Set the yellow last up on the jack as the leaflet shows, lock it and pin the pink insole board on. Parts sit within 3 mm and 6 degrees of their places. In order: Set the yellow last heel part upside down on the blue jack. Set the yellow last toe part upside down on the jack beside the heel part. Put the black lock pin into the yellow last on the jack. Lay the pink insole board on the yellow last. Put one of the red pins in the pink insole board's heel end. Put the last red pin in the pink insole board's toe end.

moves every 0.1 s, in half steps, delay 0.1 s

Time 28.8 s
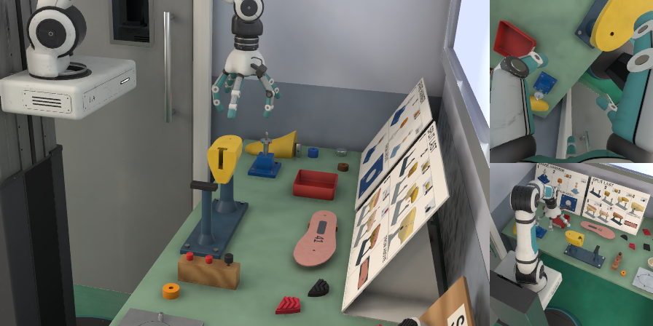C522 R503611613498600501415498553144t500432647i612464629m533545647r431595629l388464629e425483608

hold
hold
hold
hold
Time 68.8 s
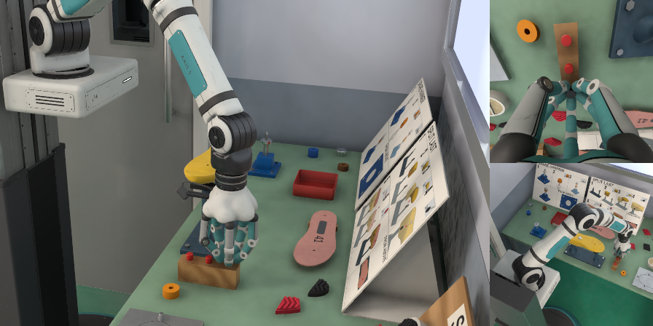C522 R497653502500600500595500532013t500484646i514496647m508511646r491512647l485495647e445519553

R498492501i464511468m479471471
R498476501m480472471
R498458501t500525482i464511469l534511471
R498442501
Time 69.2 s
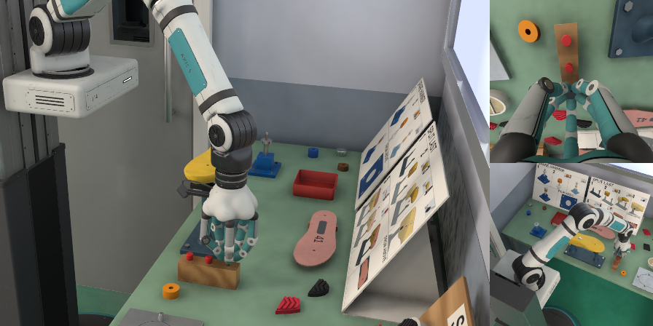C522 R497650501500600500595500532011t500486645i512496646m507510645r492511646l486496646e444516555

R497436502
R498438501
R498448501
R498468501
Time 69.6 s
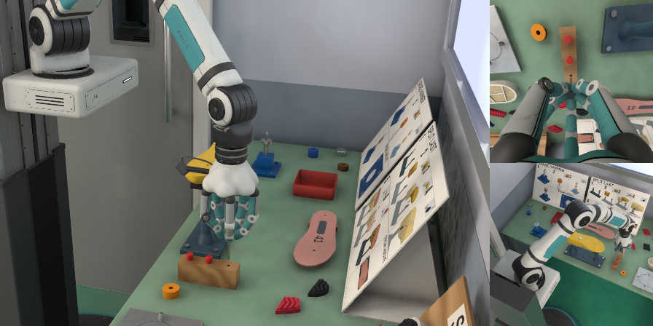C522 R497639502500600500595500532011t500486645i512496646m507510645r492511646l486496646e441510557

hold
hold
hold
B498499501
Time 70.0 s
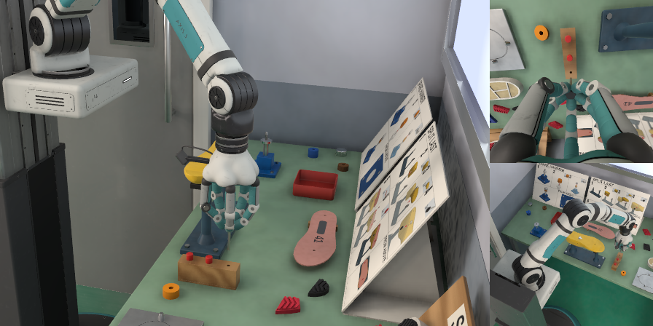C522 R497635502500600500595500532011t500486645i512496646m507510645r492511646l486496646e440509558

B494496501
B488491500
Rm480472472r521469470l534511470 B481486499
B475482499
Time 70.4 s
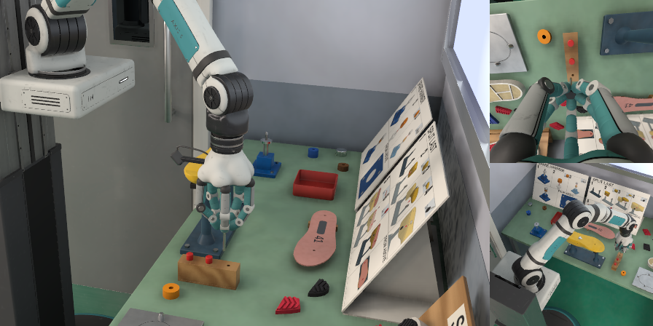C522 R492635500500600500595500532011t500486645i512496646m507510645r492511646l486496646e435508556

B470478500
B465474500
B460470499
B456468499
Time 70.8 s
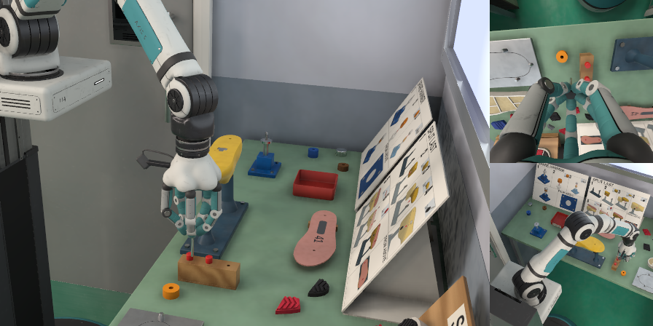C522 R477635494500600500595500532011t500486645i512496646m507510645r492511646l486495646e423508552

B453466500
B450464500
B448462499
B447461499
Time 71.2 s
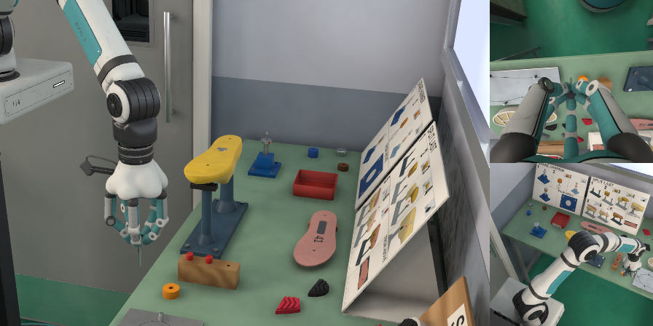C522 R449635483500600500595500531011t500486645i512496646m507510645r492511646l486495646e393509539

B447461499
B448462499
B449463499
B451464500
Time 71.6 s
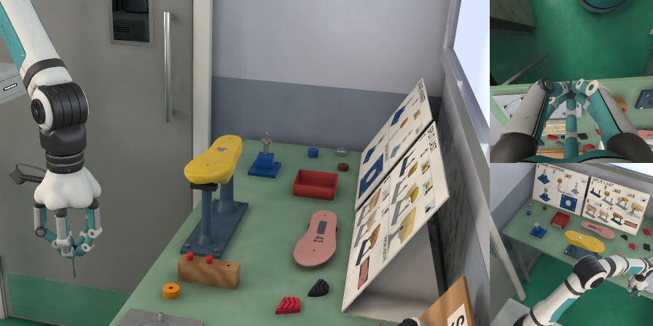C522 R423635471500600500595500531011t500486645i512496646m507510645r492511646l486495646e367509529

B453465500
B457468499
B461471499
B465475499
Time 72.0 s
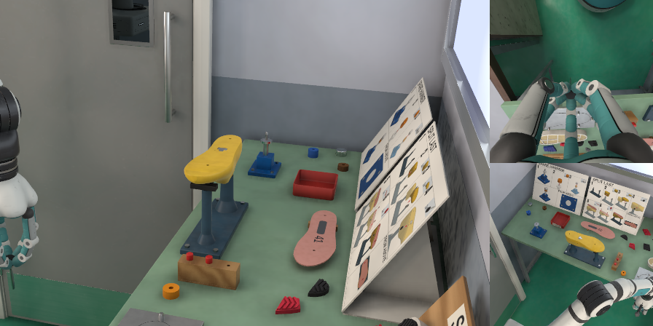C522 R403635463500600500595500531011t500486645i512496646m507510645r492511646l486495646e350509522

B470479500
Ri464510469 B476483500
B483487500
B489491500
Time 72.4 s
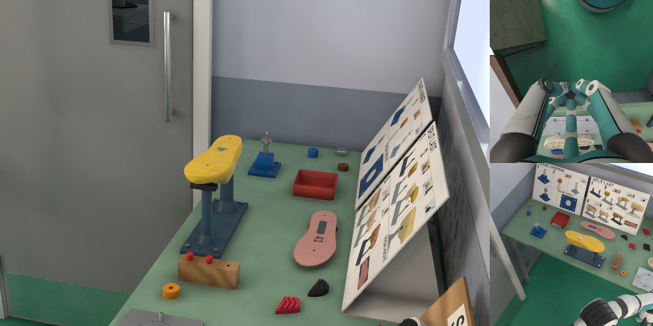C522 R389635458500600500595500531011t500486645i512496646m507510645r492511646l486495646e335509516

B495496500
hold
hold
hold
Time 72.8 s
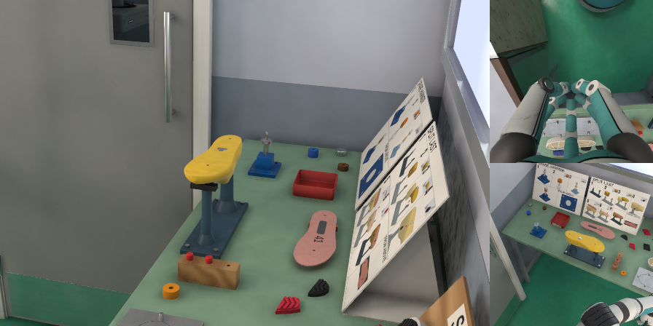C522 R388635457500600500595500531011t500486645i512496646m507510645r492511646l486495646e331509514

hold
R509488523495496496500
R524480549490490492500
R540478579481484494500m480473472l535512469
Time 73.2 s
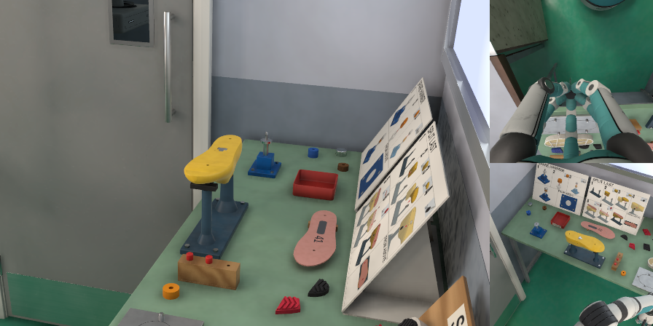C522 R389634460502600498594499533011t500486645i512496646m507510645r492511646l486495646e331507516

R552482600475482495500
R559486610471482496500
R559490610468482496500
R555492603467482494500
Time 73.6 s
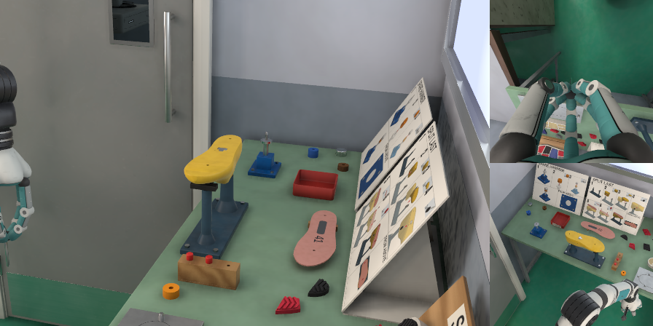C522 R403630483508597476589505546011t500486645i512496646m507510645r492511646l486496646e334498534

R552492596467484491500
R546494587470486489500
R544496581474486487500i464509470r520469470
R544498577476486483500
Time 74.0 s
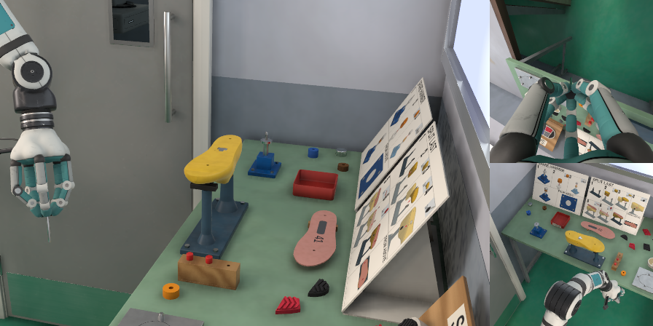C522 R414629502518588456583510555011t500486645i512496646m507510645r492511646l486496646e338497548

R541498576476486480500
R540498575477486477500
R541498574479486473500
R541498574484484470500
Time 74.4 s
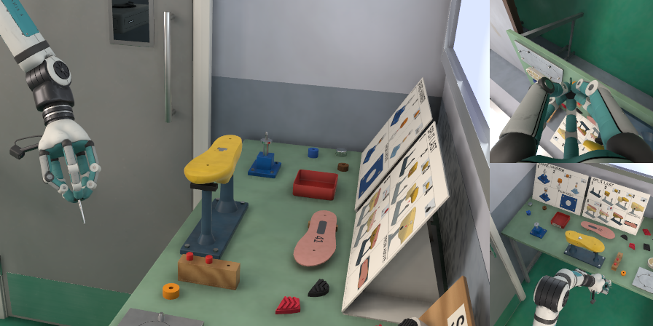C522 R423629516534577446579508561011t500486645i512496646m507510645r492511646l486496646e341498556

R541498574488482465500
R544498577493478461500
R547500582499476457500
R552500588506474452500
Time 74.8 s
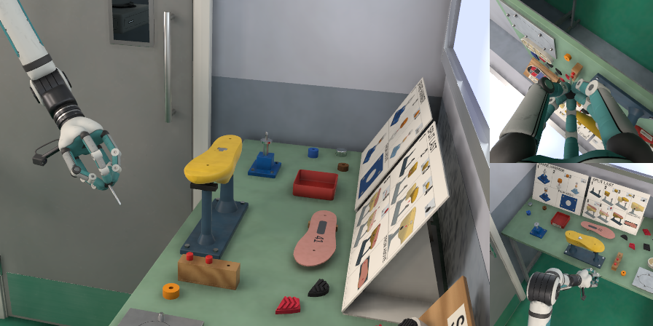C522 R434628533560560447570494571011t500486645i512496646m507510645r492511646l486496646e345501564

R555500593511470449500m480474473l536510468
R560500597513470449500
R565500596512472450500
R567502597503476452500
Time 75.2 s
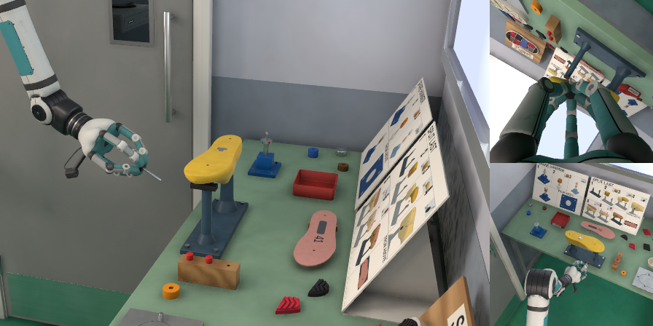C522 R449628557589533468544464583010t500486645i511496646m507510645r492511646l486496646e355513573

R568502591496480452500i465510471m481474474r519468470
R559502571492488457500
R545500544493494466500
R525498519497498478500
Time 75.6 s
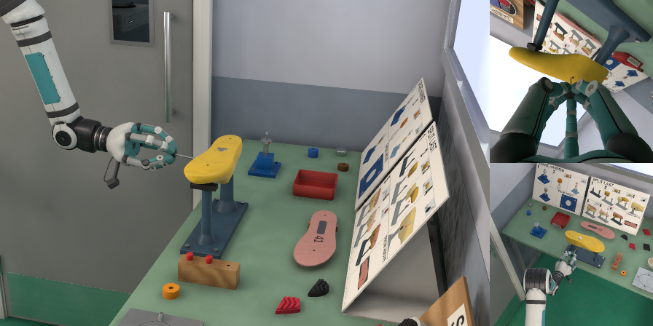C522 R462628573597506476524458587010t500486645i511496646m507510645r492511646l486496646e362528579

hold
R498496497
hold
Rm481474475r518467470
